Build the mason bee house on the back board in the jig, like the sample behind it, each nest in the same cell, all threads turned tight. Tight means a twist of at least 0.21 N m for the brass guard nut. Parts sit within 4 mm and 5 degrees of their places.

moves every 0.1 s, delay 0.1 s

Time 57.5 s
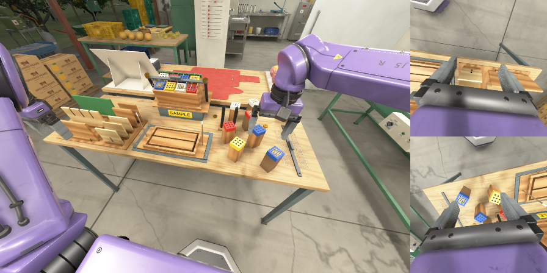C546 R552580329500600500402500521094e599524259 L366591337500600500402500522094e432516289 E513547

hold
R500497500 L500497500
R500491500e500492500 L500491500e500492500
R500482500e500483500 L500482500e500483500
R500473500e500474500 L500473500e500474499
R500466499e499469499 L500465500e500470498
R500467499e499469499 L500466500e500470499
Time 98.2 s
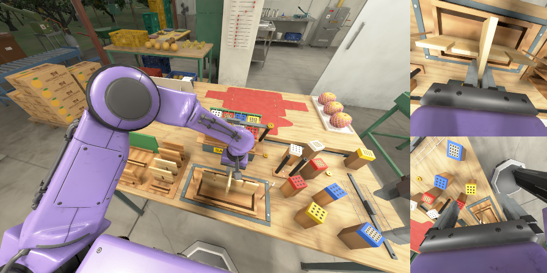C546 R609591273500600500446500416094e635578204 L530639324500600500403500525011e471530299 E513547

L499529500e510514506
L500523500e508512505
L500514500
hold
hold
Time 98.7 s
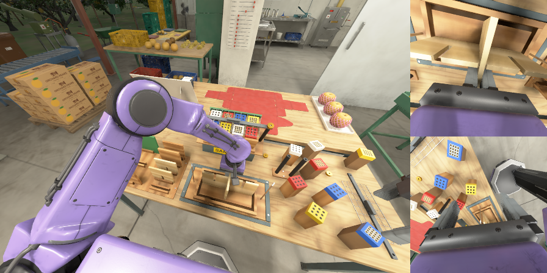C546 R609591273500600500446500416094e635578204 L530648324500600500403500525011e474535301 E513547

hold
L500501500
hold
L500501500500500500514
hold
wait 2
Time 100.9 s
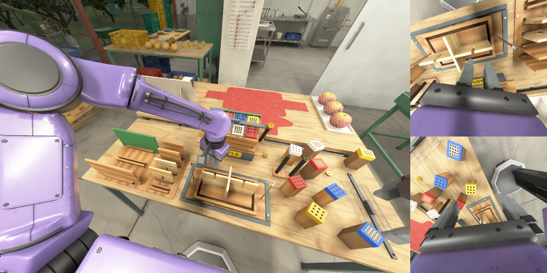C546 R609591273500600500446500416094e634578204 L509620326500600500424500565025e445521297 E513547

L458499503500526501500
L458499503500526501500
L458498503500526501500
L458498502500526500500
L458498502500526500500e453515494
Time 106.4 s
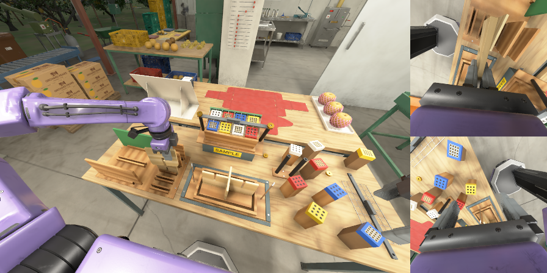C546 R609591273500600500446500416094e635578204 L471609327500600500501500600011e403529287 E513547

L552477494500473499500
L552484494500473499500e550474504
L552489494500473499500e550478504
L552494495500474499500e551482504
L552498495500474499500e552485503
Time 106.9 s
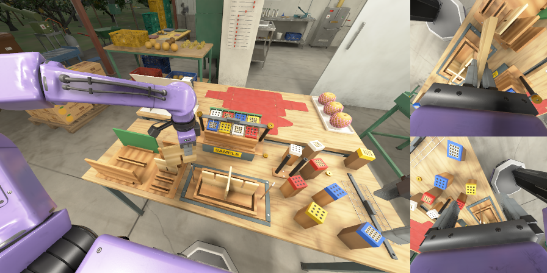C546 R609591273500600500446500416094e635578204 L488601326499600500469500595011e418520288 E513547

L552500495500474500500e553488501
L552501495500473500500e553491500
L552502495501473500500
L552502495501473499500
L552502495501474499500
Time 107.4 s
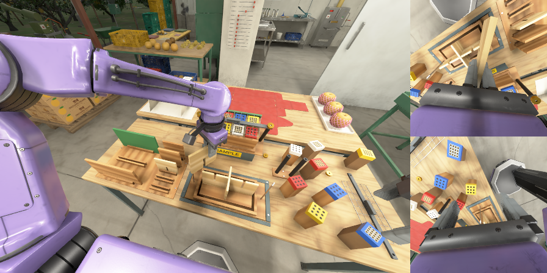C546 R609591273500600500446500416094e635578204 L509600324499600500438500578011e439515289 E513547

L552502495500474499500
L552503495500474499500
L551504495500474499500
L551509495500474499500
L549515495500475500500
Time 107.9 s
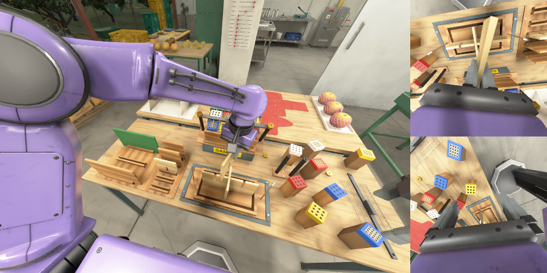C546 R609591273500600500446500416094e635578204 L529601322499600500415499552011e460515286 E513547

L541524496500480500500e540520503
L531531498501486500500e528522512
L518531500501491499500
L508527501500494499500
L502517501
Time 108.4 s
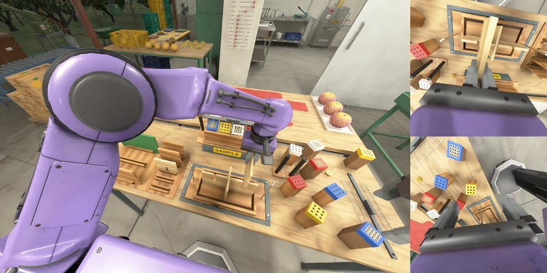C546 R609591273500600500446500416094e634578204 L544611320499600500404499528011e475523288 E513547

hold
hold
hold
hold
hold
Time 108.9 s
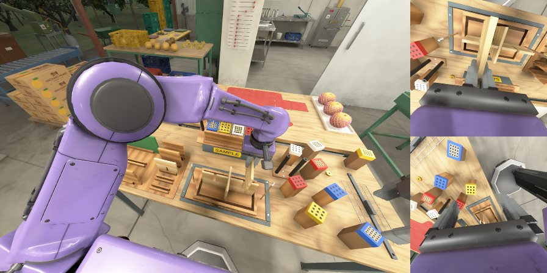C546 R609591273500600500446500416094e634578204 L545614320500600500403500526011e476524289 E513547

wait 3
L499502500
L499505500
L499507500
L499508500
L499508500
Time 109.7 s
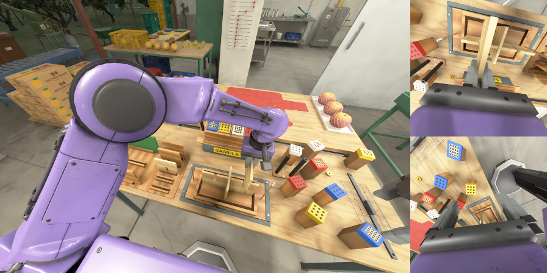C546 R609591273500600500446500416094e635578204 L545616321500600500403500526011e476524289 E513547

L499508500
L499508500
L500508500
L500507500e500504504
L500508500e498505507
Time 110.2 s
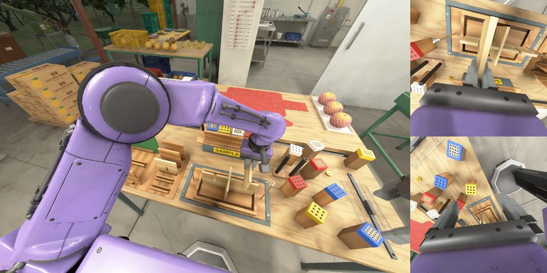C546 R609591273500600500446500416094e635578204 L545619321500600500403500526011e477525289 E513547

L500512500e497508511
L499518500e500510511
L499524500e503512510
L500529500e504514511
L500532500e504517514
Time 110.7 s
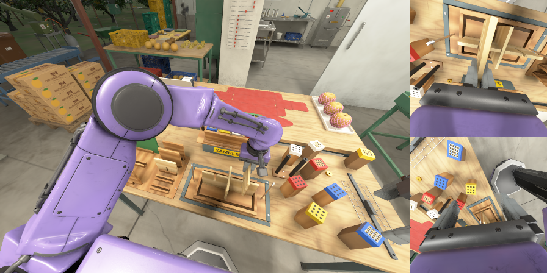C546 R609591272500600500446500416094e635578204 L545626321500600500403500526011e477529293 E513547

L500533500e504518514
L499533500e503520515
L499533500e503521515
L500533500e503521514
L500532500e503521513
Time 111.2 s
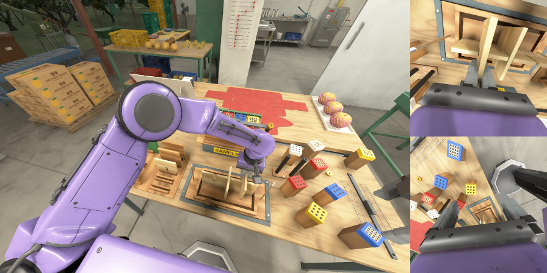C546 R609591273500600500446500416094e635578204 L544639321500600500403500526011e479537299 E513547

L500529500e503520512
L500523499e501517510
L500515499e500511507
Le500506503
hold
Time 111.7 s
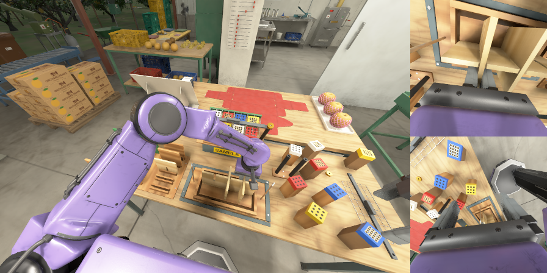C546 R609591272500600500446500416094e634578204 L545648320500600500403500526011e479543303 E513547

hold
hold
hold
L499501500500500500514
hold
hold
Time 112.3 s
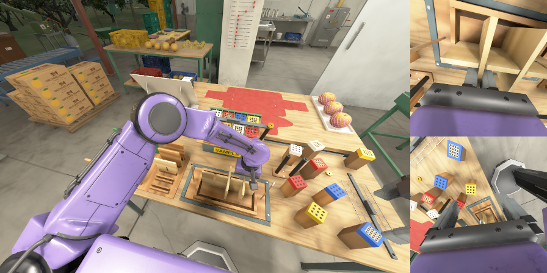C546 R609591273500600500446500416094e635578204 L545648321500600500403500525025e479543303 E513547

hold
L500495500
L500486500
L500474500
L500463500
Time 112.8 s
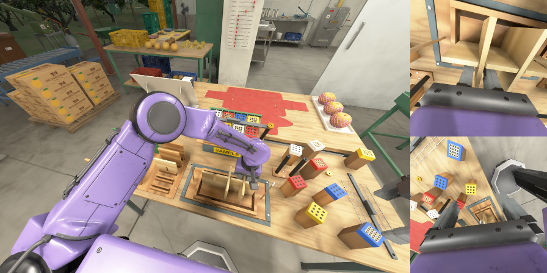C546 R609591273500600500446500416094e634578204 L545646321500600500403500525025e479542303 E513547

L497454500500502500500e483477495
L492446502500504500500e476475496
L482447504500510500500
L470454508500516500500
L460466510500521500500
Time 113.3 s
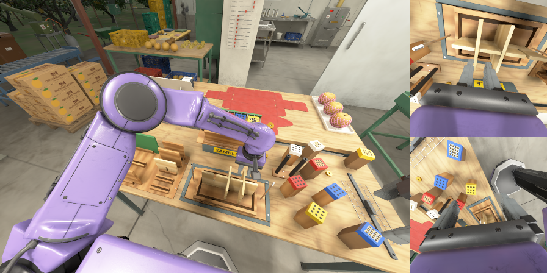C546 R609591273500600500446500416094e634578204 L542628321500600501405500531025e472533301 E513547

L453478511500524501500
L451487512499526501500e449495511
L450493512499527501500e449500511
L450497512499527501500e449504511
L450499512500526501500e450505508
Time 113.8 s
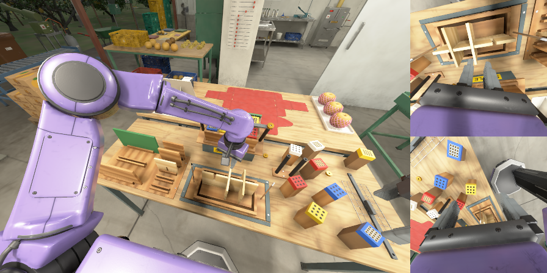C546 R609591273500600500446500416094e634578204 L524620326500600500420500560025e453528303 E513547

L450499512500526501500e450507505
L451499511500526500500e450509503
L451499511500526500500e450511501
L451499512500526500500e450512499
L451499512500526501500e451514497
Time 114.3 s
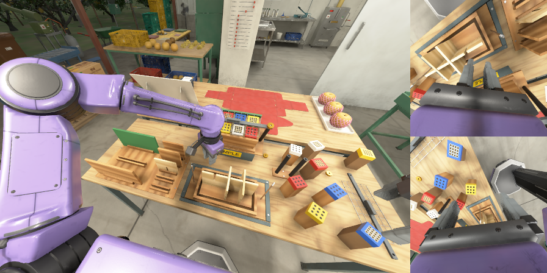C546 R609591273500600500446500416094e635578204 L503619330501600500448500586025e429532305 E513547

L451499512500526501500
L451499512500526501500
L451499512500526501500
L451500512500526501500
L451502512500526500500e456523487
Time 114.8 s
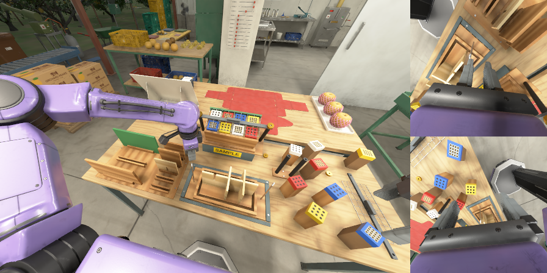C546 R609591272500600500446500416094e635578204 L486619335500600500478500598025e414537303 E513547

L451506511500526500500e457526486
L451511511500526500500e460530486
L453521511500524501500
L457534511500521501500
L466541508500517501500
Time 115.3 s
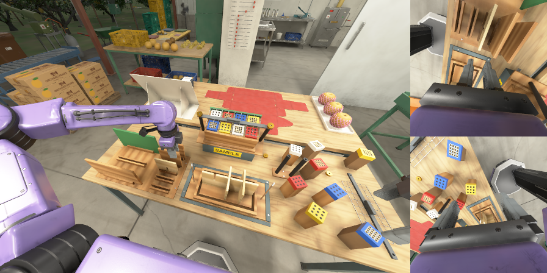C546 R609591273500600500446500416094e635578204 L466624339501600500515500599025e396549297 E513547

L478541505500512501500
L489531502
L496518501
hold
hold
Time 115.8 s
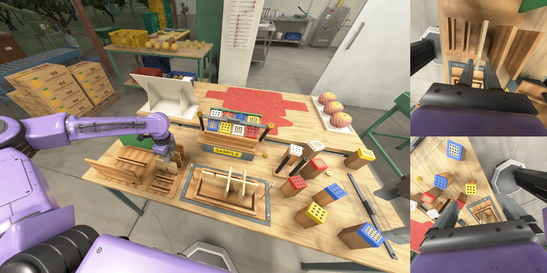C546 R609591272500600500446500416094e635578204 L460635341500600500525500597025e393554296 E513547

hold
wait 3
L500507499
L499514499
L499524499e501510505
L499529500e501513506
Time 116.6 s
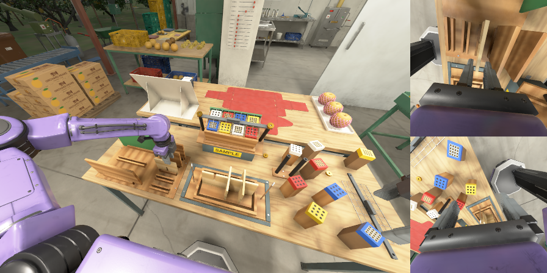C546 R609591273500600500446500416094e635578204 L460638341500600500525500597025e394555297 E513547

L500533500
L500534500
L500531500
L500526500
L500517500
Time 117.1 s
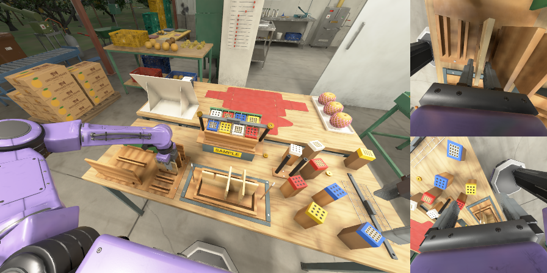C546 R609591272500600500446500416094e635578204 L460650341500600500525500597025e395559300 E513547

hold
hold
hold
L500500500
L500500500500501499475
hold
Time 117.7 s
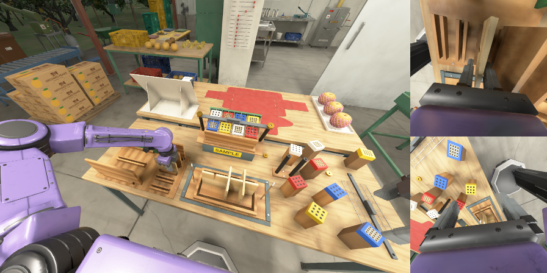C546 R609591273500600500446500416094e635578204 L460653341500600500525500597025e396561301 E513547

hold
L500500500500500500500
hold
hold
hold
L500492500
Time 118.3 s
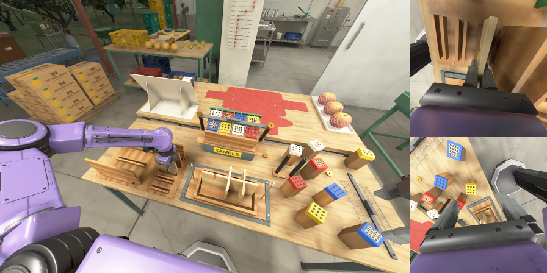C546 R609591273500600500446500416094e635578204 L460653341500600500526500597011e396561301 E513547

L500482500
L500469500
L501458500500499500500
L503446499500498500500e493484488
L506437498500495500500e496480488
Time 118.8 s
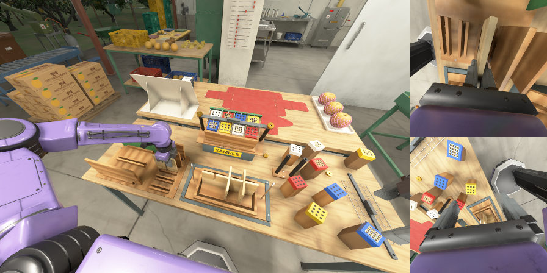C546 R609591273500600500446500416094e635578204 L460642341500600500525500597011e394557298 E513547

L511431497500491500500e500477490
L517431496500487500500
L523436494499482501500
L527444494499478501500
L530455493499476500500
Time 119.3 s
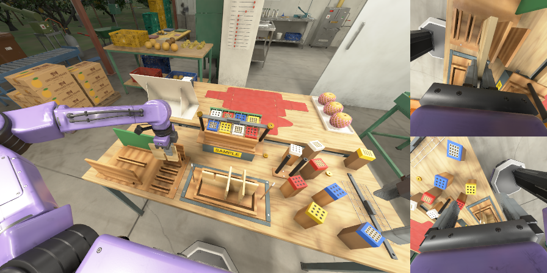C546 R609591273500600500446500416094e635578204 L466617339500600500507500600011e397546295 E513547

L531465493500475500500
L531474493500475500500
L531480493500474500500e526476503
L531485493500474500500
L531489493500474500500
